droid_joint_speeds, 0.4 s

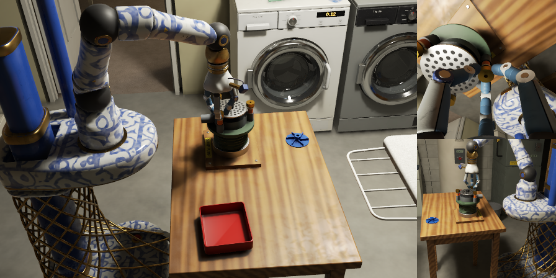R joints 68 32 82 114 -36 66 -170, 441 -27 992, 0 0 -100, -94 -34 0, 21, tips 0 -19 146, 15 9 147, -18 9 147. Torso joints 507. Base. Camera 410 -1197 1784, -1 80 -61, 100 -3 -4

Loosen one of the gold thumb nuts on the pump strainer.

[-0.08, -0.18, -0.19, -0.01, 0.19, -0.10, 0.70, 0.81, 0.000, -0.008, -0.001, 0.010, 0.006, -0.003, -0.010, 0.008, -0.001, 0.001, 0.000, 0.000, 0.000]
